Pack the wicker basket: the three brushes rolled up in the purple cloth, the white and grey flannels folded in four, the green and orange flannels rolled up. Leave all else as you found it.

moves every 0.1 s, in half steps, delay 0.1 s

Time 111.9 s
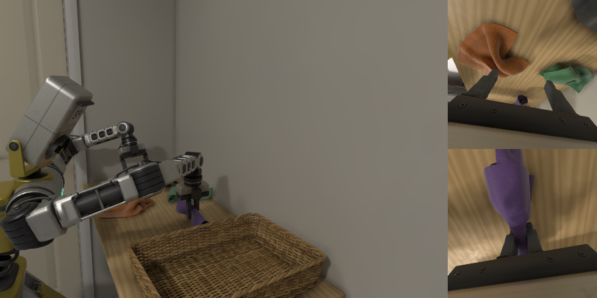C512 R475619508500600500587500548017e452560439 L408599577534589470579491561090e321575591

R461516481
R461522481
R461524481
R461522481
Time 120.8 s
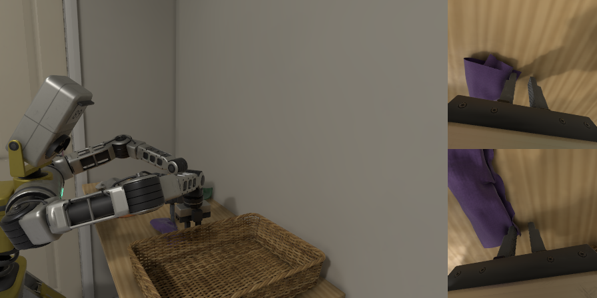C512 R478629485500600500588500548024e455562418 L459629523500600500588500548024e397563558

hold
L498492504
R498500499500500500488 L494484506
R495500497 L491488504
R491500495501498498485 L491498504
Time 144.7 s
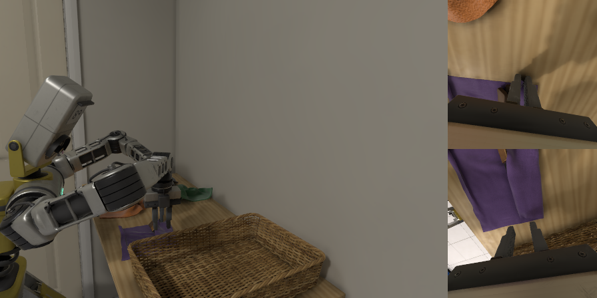C512 R455611471500600500593500537030e448551400 L442630521501600500594499534008e388561568

L504506502
L504504500
L504506500
hold
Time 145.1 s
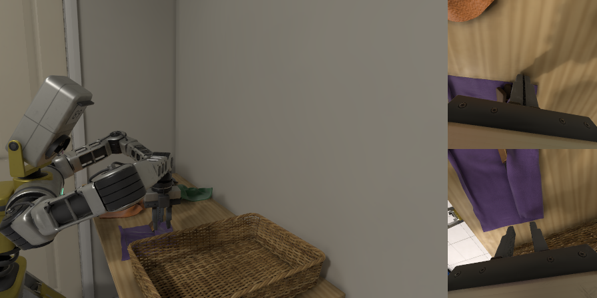C512 R455611471500600500593500537030e449551400 L443630521501600499594500534002e389561568

L502504501
hold
hold
L500506500
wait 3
L500492500
L498482499502500501500
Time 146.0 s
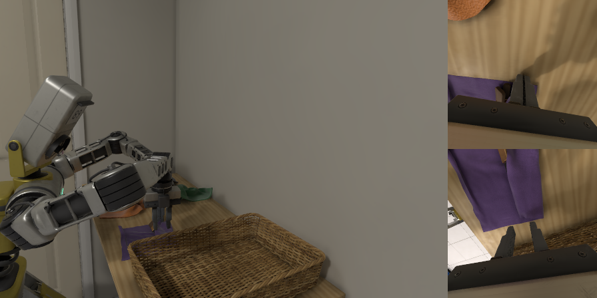C512 R455611471500600500593500537030e448551400 L443630521500600499594500534002e389561567

L498474499502498501500
R500500500 L495474497503498499500
L490478492505496487500
L483482489508496477500
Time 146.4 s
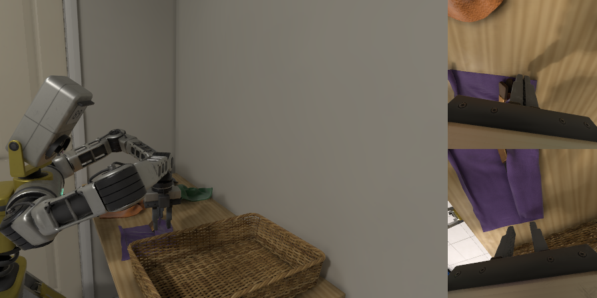C512 R455611471500600500593500537030e449551400 L442624521502600501594498535002e388559567

L482484488511496472500
L481488485512496470500e478464499
L481496485511496472500e483466493
L480502487512496475500
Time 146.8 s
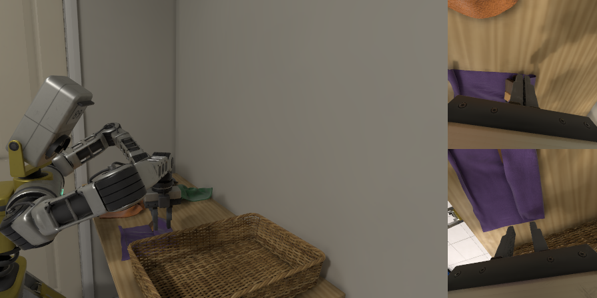C512 R455611471500600500593500537030e449551400 L438621518523597510590475537002e383552568

L480506487511496476500
L480506487510496478500
L489504491506496485500
hold
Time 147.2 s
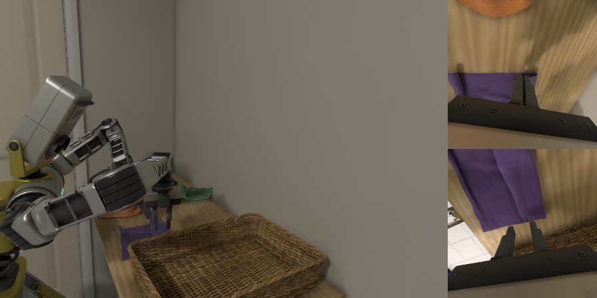C512 R455611471500600500593500537030e449551400 L434622515539590518583457537002e382547565

hold
hold
L493504496
L485508494498500499509
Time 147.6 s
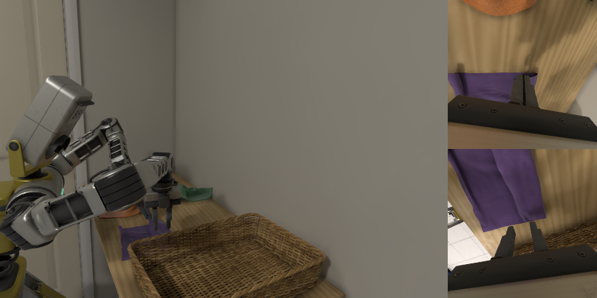C512 R455611471500600500593500537030e449551400 L434623515540590519582456537002e382547565

L489508496
L496504498499500502500
L500502500498500504500
L500500500498500504500
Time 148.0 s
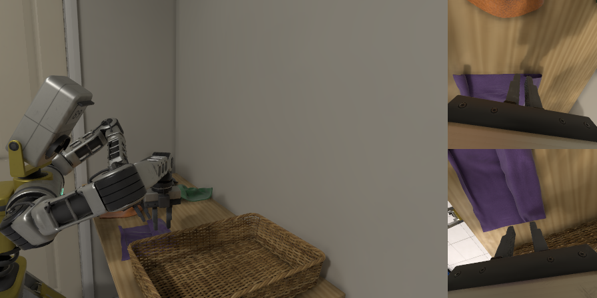C512 R455611471500600500593500537030e449551400 L432624514539590518582457538011e383547565

L498500499498500504500
L498502499500500504500
L495506497497500510500
L488512493492500514500
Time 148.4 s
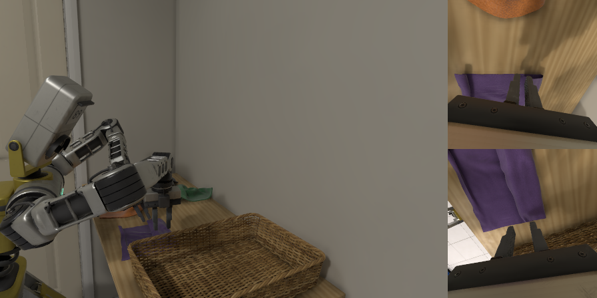C512 R455611471500600500593500537030e449551400 L432624514536592517583460538011e383548565

L486514492491500516500
L486512492493500517500
L482508490493500517500
R498500499500498500540 L482502492493502517539
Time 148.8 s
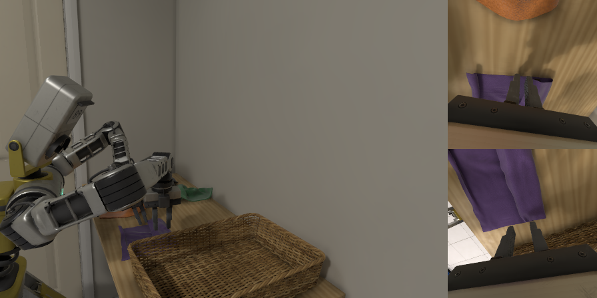C512 R455611471500600500593500537030e449551400 L429627512525596511588473540011e383551566

R490500497500488500500 L490492497495506513500
R481500494500478500500 L502480501497512510500e495494502
R475500491500472500500 L508476502500514509500
R475500491500472500500 L508474502500514509500
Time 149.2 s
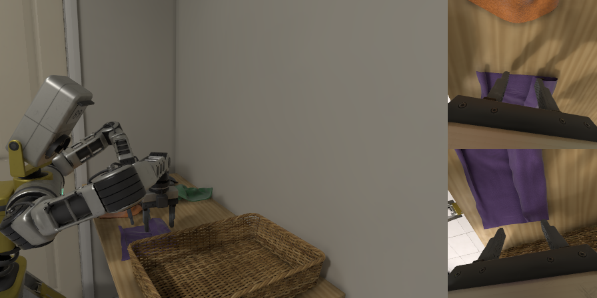C512 R452611471500600500588500547070e448552399 L427624511516599507592483535050e383551567

R475500491500472500500 L508476502497514510500
R475500491500470500500 L510474503497516510500
R475500491500470500500 L509476505500516509500
R475500491500472500530 L508476502500516509540
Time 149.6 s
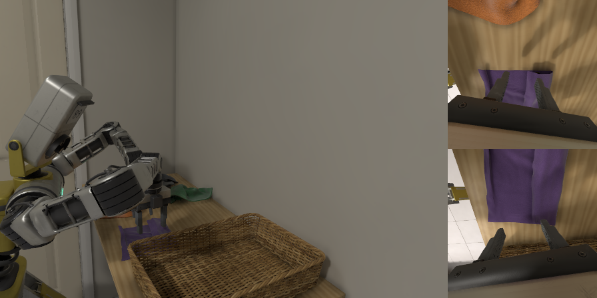C512 R447611468500600500576500566070e448552396 L429619512509599504596490525050e383551568

R478502495500470500500 L512484495499522506540
R481502501500468500500 L517490489498530504540
R483502502499468502500 L520492488501534503517
R481502501499470502500e499496506 L518492487501534503500e515502485
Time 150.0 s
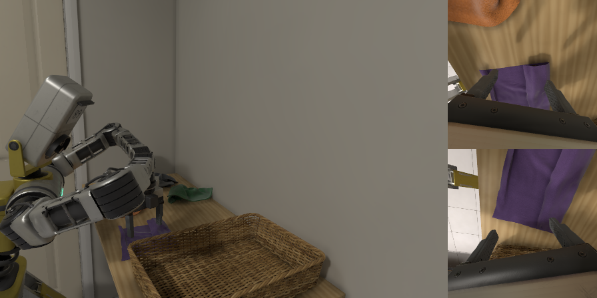C512 R442611468500600500558499581100e448553396 L432615511505600502600495506100e385552567

R481502501500470500500 L518494487501534503500e512502486
R483502502500468500500 L517492489499534502500e514506487
R483502502500468500500 L517492489498534504500e516508488
R483502502500468500500 L520492488500534504500
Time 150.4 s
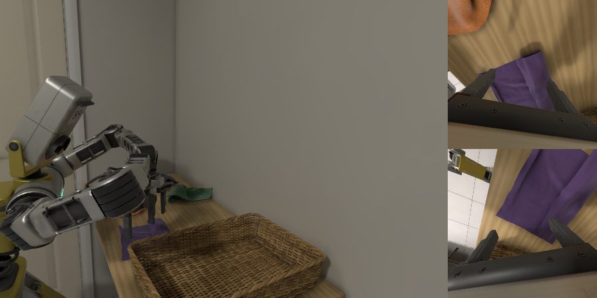C512 R438612468500600500537500593100e448553396 L436614508503600501598497480100e388554564

R483502502500468500500 L520494488501534503500
R483502502500468500500 L518494487499534502500
R482502504500468500500 L517492489499534502500
R483502502500470500500 L517492489499532502500
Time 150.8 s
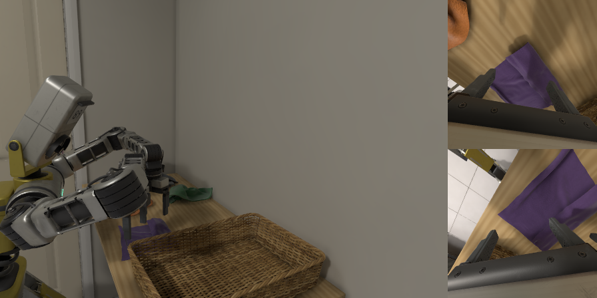C512 R434612469500600500513500599100e449554398 L440612506501600500590499455100e392556560

R490502501500482500500 L511496492502520501500
R496500500 L504498497500506500500
hold
hold
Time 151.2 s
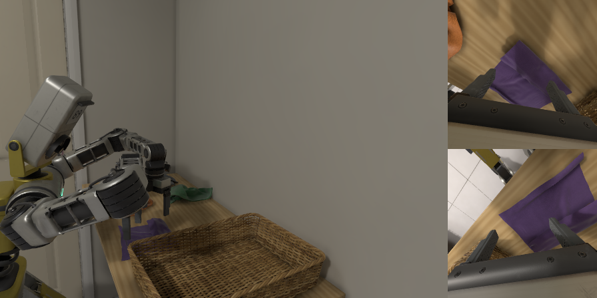C512 R432612469500600500502500600100e450554399 L442611504500600500583500445100e394557558

R497504505500492496500 L498506492497510505500
R493508512501484494500 L496510486492520510500
R491510516502480492500 L495510484489524512500e510514494
R491508516502480492500 L497510485489524512500
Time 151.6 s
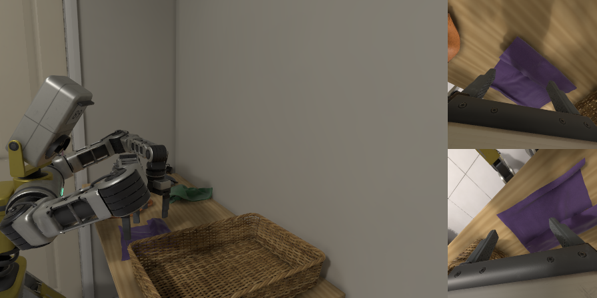C512 R431614470503600501495500600100e450554400 L442613503495600496578501437100e395559558

R490508515502480492500 L495510484491524511500
R491510516502480492500e500490521 L495510484491524511500
R490510515502480492500 L495510484490524510500
R490508515502480492500 L495510484489524512500
